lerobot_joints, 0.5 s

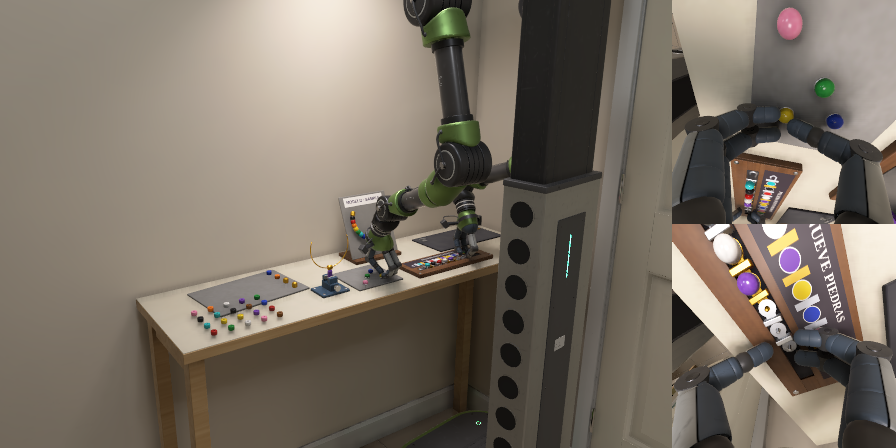R joints -11 -16 85 23 -101 37, 251 -148 817, 0 -2 -100, 88 -47 1, 20, tips 0 -20 129, 12 18 131, -12 17 130. L joints -13 -24 90 -6 -28 -159, 311 155 811, -5 -13 -99, 100 2 -5, 5, tips 0 12 128, 12 -12 130, -12 -10 130. Torso joints 828. Base. Camera -921 1343 1487, 74 -61 -29, -63 -77 -1
{"right_j1.pos": -10.7, "right_j2.pos": -16.1, "right_j3.pos": 85.0, "right_j4.pos": 23.2, "right_j5.pos": -101.3, "right_j6.pos": 36.8, "right_grip.pos": 16, "right_thumb_x.pos": 0.0, "right_thumb_y.pos": -19.5, "right_thumb_z.pos": 129.3, "right_index_x.pos": 11.5, "right_index_y.pos": 18.1, "right_index_z.pos": 131.1, "right_middle_x.pos": -11.5, "right_middle_y.pos": 17.3, "right_middle_z.pos": 129.6, "left_j1.pos": -12.7, "left_j2.pos": -24.3, "left_j3.pos": 89.7, "left_j4.pos": -5.9, "left_j5.pos": -28.0, "left_j6.pos": -158.9, "left_grip.pos": 4, "left_thumb_x.pos": 0.0, "left_thumb_y.pos": 11.6, "left_thumb_z.pos": 128.4, "left_index_x.pos": 11.5, "left_index_y.pos": -12.1, "left_index_z.pos": 130.4, "left_middle_x.pos": -11.5, "left_middle_y.pos": -10.0, "left_middle_z.pos": 129.6, "t1.pos": 827.9, "forward.pos": 0.0, "left.pos": 0.0, "turn_left.pos": 0.0}

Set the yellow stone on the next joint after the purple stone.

{"right_j1.pos": -10.8, "right_j2.pos": -17.4, "right_j3.pos": 89.4, "right_j4.pos": 23.5, "right_j5.pos": -104.1, "right_j6.pos": 38.1, "right_grip.pos": 17, "right_thumb_x.pos": 0.0, "right_thumb_y.pos": -19.9, "right_thumb_z.pos": 129.3, "right_index_x.pos": 11.5, "right_index_y.pos": 17.9, "right_index_z.pos": 131.1, "right_middle_x.pos": -11.5, "right_middle_y.pos": 18.3, "right_middle_z.pos": 130.6, "left_j1.pos": -12.6, "left_j2.pos": -25.1, "left_j3.pos": 92.3, "left_j4.pos": -5.5, "left_j5.pos": -29.8, "left_j6.pos": -159.4, "left_grip.pos": 3, "left_thumb_x.pos": 0.0, "left_thumb_y.pos": 10.8, "left_thumb_z.pos": 128.2, "left_index_x.pos": 11.5, "left_index_y.pos": -10.6, "left_index_z.pos": 129.6, "left_middle_x.pos": -11.5, "left_middle_y.pos": -9.3, "left_middle_z.pos": 129.4, "t1.pos": 827.9, "forward.pos": 0.0, "left.pos": 0.0, "turn_left.pos": 0.0}
